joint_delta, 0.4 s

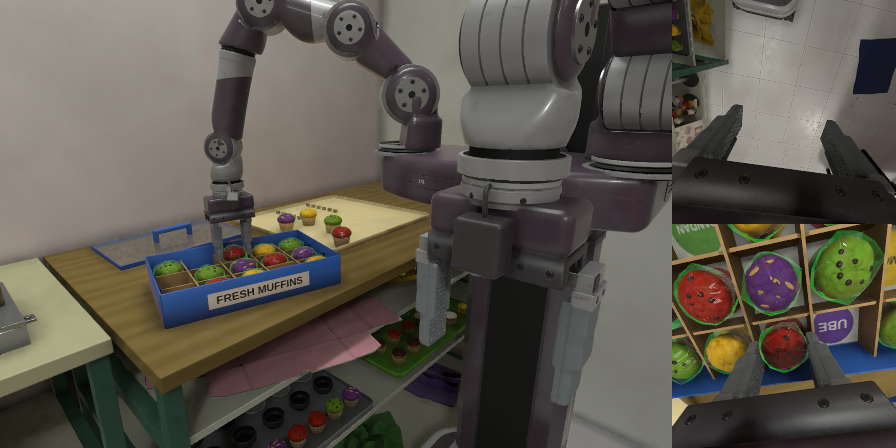R joints 49 44 16 105 0 15 56, 305 -466 55, 0 0 -100, 97 -26 0, 52. L joints -2 32 13 100 0 36 2, 466 175 173, 0 0 -100, 0 100 0, 94. Torso joints 749. Base. Camera 747 283 358, -68 -67 -28, -70 72 -2

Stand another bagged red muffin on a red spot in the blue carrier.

R502500500501500500498515 L500500500500500500501500 B500500500
